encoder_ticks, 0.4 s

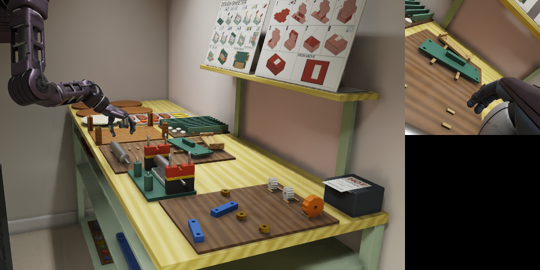R joints -29 23 -4 119 -25 -65 73, 308 -304 117, 14 -8 -99, 67 -72 16, 51, tips 12 7 105, 20 71 106, 5 71 105, -8 34 56, -18 33 50. Torso joints 932. Base. Camera -731 -1241 486, 84 48 -26, 51 -86 3
1717,2311,2003,3398,1768,1309,2880,51,12,7,105,20,71,106,5,71,105,-8,34,56,-18,33,50,932,0,0,2048

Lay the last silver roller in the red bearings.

1789,2299,1897,3283,1733,1377,2845,51,12,7,105,20,71,106,5,71,106,-8,34,55,-18,33,50,932,0,0,2048
